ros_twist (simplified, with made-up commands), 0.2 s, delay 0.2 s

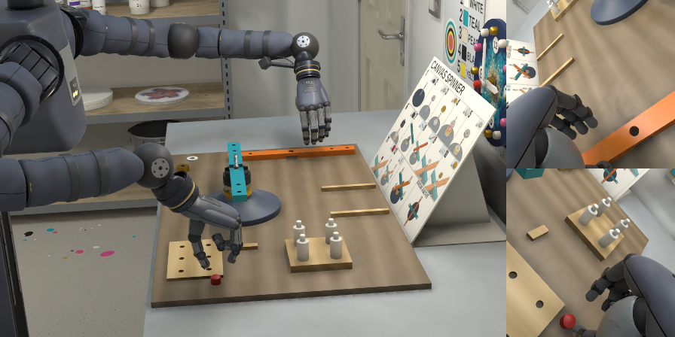R 398 -374 910, 0 0 -100, 96 27 0, 19, tips 15 23 124, 15 70 125, 6 44 75, -10 40 67, -22 39 59. L 629 249 913, 4 0 -100, 1 100 0, 41, tips 15 -19 124, 21 -74 125, 4 -75 126, -13 -75 121, -27 -77 110. Base. Camera 409 -1687 1569, 4 93 -35, 100 -6 -4

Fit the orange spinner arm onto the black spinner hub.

right_twist: {linear: {x: 0.000, y: 0.000, z: 0.000}, angular: {x: 0.00, y: 0.00, z: 0.00}}
right_gripper: {position: 0.019}
right_thumb: {thumb_x: 0.000, thumb_y: 0.000, thumb_z: 0.000}
right_index: {index_x: 0.000, index_y: 0.000, index_z: 0.000}
right_middle: {middle_x: 0.000, middle_y: 0.000, middle_z: 0.000}
right_ring: {ring_x: 0.000, ring_y: 0.000, ring_z: 0.000}
right_little: {little_x: 0.000, little_y: 0.000, little_z: 0.000}
left_twist: {linear: {x: -0.001, y: -0.001, z: -0.002}, angular: {x: 0.00, y: 0.00, z: 0.00}}
left_gripper: {position: 0.041}
left_thumb: {thumb_x: 0.000, thumb_y: 0.000, thumb_z: 0.000}
left_index: {index_x: 0.000, index_y: 0.000, index_z: 0.000}
left_middle: {middle_x: 0.000, middle_y: 0.000, middle_z: 0.000}
left_ring: {ring_x: 0.000, ring_y: 0.000, ring_z: 0.000}
left_little: {little_x: 0.000, little_y: 0.000, little_z: 0.000}
cmd_vel: {linear: {x: 0.000, y: 0.000}, angular: {z: 0.00}}
